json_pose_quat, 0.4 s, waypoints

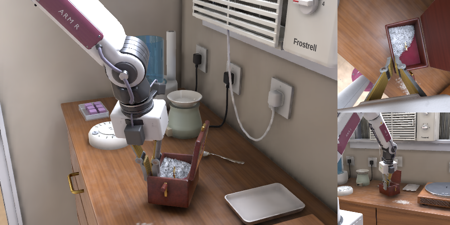R 590 -18 73, 20 17 -97, 82 -57 6, 7. Camera 374 -711 527, 32 86 -40, 94 -35 0
{"arm": {"position": [0.590, -0.018, 0.073], "rotation": [0.031, -0.876, -0.465, -0.128], "gripper": 0.007}}

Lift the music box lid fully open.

{"arm": {"position": [0.589, -0.028, 0.060], "rotation": [0.085, -0.875, -0.446, -0.167], "gripper": 0.024}}
